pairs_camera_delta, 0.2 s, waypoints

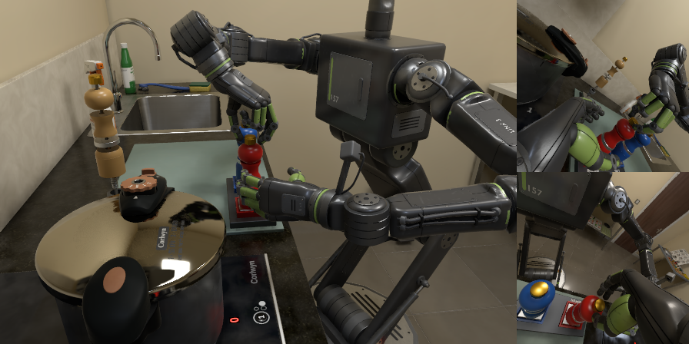R -16 -74 799, -2 89 46, 99 9 -14, 30, tips 15 24 124, 24 69 125, 7 69 125, -10 40 66, -21 39 60. L 20 5 747, -20 -32 93, 98 -9 18, 76, tips 15 -1 124, 21 -92 125, 4 -92 125, -13 -93 122, -27 -94 107. Base. Camera 487, 0 -90 -44

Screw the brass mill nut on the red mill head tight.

R: position x=-1 y=+0 z=+0 rotation rx=+0.1 ry=-0.4 rz=-0.1 grip=-1 thumb thumb_x=+0 thumb_y=+0 thumb_z=+0 index index_x=+0 index_y=+0 index_z=+0 middle middle_x=+0 middle_y=+0 middle_z=+0 ring ring_x=+0 ring_y=+0 ring_z=+0 little little_x=+0 little_y=+0 little_z=+0 | L: position x=-19 y=+9 z=+19 rotation rx=+2.5 ry=+0.2 rz=+0.8 grip=-1 thumb thumb_x=+0 thumb_y=+0 thumb_z=+0 index index_x=+0 index_y=+0 index_z=+0 middle middle_x=+0 middle_y=+0 middle_z=+0 ring ring_x=+0 ring_y=+0 ring_z=+0 little little_x=+0 little_y=+0 little_z=+0 | base forward=+0 left=+0 turn_left=+0.0
